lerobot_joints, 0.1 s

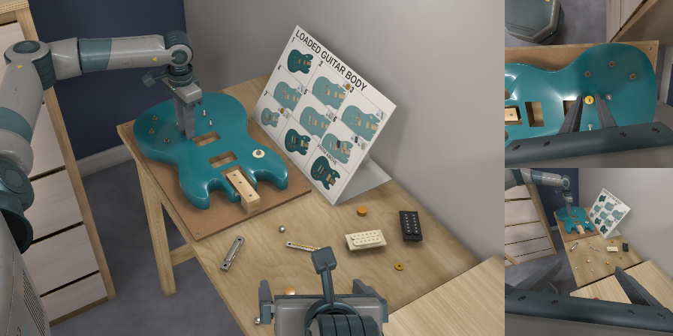R joints 75 37 -38 115 -79 86 -1, 551 -69 368, 14 73 -67, 98 -21 -3, 128. L joints 36 87 -40 89 -93 87 -157, 457 693 70, 0 0 -100, -38 93 0, 30. Torso joints 699. Base. Camera 355 -528 1101, 16 70 -70, 97 -24 -1
{"right_j1.pos": 75.0, "right_j2.pos": 37.3, "right_j3.pos": -37.9, "right_j4.pos": 114.8, "right_j5.pos": -79.3, "right_j6.pos": 85.7, "right_j7.pos": -1.3, "right_grip.pos": 100, "left_j1.pos": 36.5, "left_j2.pos": 86.7, "left_j3.pos": -39.9, "left_j4.pos": 89.0, "left_j5.pos": -92.5, "left_j6.pos": 86.6, "left_j7.pos": -156.6, "left_grip.pos": 23, "t1.pos": 698.7, "forward.pos": 0.0, "left.pos": 0.0, "turn_left.pos": 0.0}

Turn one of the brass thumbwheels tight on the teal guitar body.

{"right_j1.pos": 75.1, "right_j2.pos": 37.3, "right_j3.pos": -38.0, "right_j4.pos": 114.8, "right_j5.pos": -79.3, "right_j6.pos": 85.7, "right_j7.pos": -1.3, "right_grip.pos": 100, "left_j1.pos": 36.5, "left_j2.pos": 86.7, "left_j3.pos": -39.9, "left_j4.pos": 88.9, "left_j5.pos": -92.5, "left_j6.pos": 86.6, "left_j7.pos": -156.9, "left_grip.pos": 27, "t1.pos": 698.7, "forward.pos": 0.0, "left.pos": 0.0, "turn_left.pos": 0.0}
